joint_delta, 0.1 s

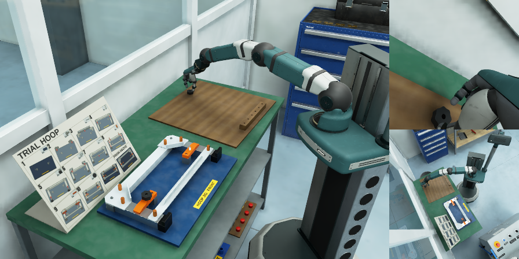R joints 68 74 40 29 0, 370 -724 871, 0 0 -100, 38 -93 0, 23, tips 15 21 124, 15 73 125, 7 44 74. Torso joints 647. Base. Camera 896 926 1746, -27 -79 -55, -95 31 1

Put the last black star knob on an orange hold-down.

R500517493489500503t500498500i500502500m500500500 B500500500
